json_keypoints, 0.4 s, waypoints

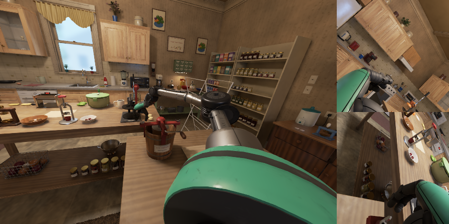R 547 -580 1076, 7 -22 -97, 95 30 0, 46, tips 15 16 124, 24 77 125, 6 77 125, -10 40 66, -21 39 60. L 530 255 1244, 83 -54 9, -51 -82 -25, 96, tips 15 12 123, 21 -106 124, 4 -106 125, -13 -107 122, -28 -104 102. Base. Head -60 18. Camera 81 -81 1386, 45 -82 -35, -86 -50 7
{"right": {"points": [537.8, -552.7, 1192.6, 515.3, -589.6, 1076.0, 578.0, -569.7, 1076.1], "thumb": [14.8, 16.3, 124.0], "index": [23.8, 77.2, 125.1], "middle": [6.2, 77.1, 125.1], "ring": [-9.9, 40.4, 65.9], "little": [-21.4, 38.9, 59.6]}, "left": {"points": [429.9, 320.6, 1233.6, 500.5, 207.7, 1229.8, 559.6, 303.2, 1258.9], "thumb": [15.1, 12.0, 123.1], "index": [21.1, -105.7, 124.2], "middle": [4.0, -106.3, 125.3], "ring": [-12.5, -106.9, 121.6], "little": [-28.1, -104.4, 102.2]}, "base": [0.0, 0.0, 0.000], "head": [-1.048, 0.320]}

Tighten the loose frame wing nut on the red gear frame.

{"right": {"points": [510.2, -555.2, 1171.3, 526.1, -608.0, 1059.9, 565.7, -556.8, 1060.1], "thumb": [15.5, 16.9, 123.8], "index": [23.7, 76.9, 125.0], "middle": [6.2, 76.4, 124.9], "ring": [-9.9, 40.3, 65.3], "little": [-20.9, 39.0, 58.9]}, "left": {"points": [429.6, 320.1, 1234.3, 500.4, 207.3, 1230.6, 559.3, 302.9, 1259.9]}, "base": [-0.1, -0.7, 0.000], "head": [-1.046, 0.320]}
